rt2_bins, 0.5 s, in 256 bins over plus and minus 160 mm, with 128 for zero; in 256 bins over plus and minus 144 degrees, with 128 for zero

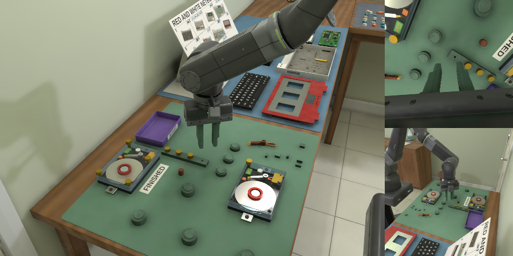R 580 -53 74, 0 0 -100, 80 60 0, 25. Base. Camera 320 574 616, 35 -73 -59, -91 -42 -2

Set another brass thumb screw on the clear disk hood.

0 163 133 103 128 128 172 196 128 128 128
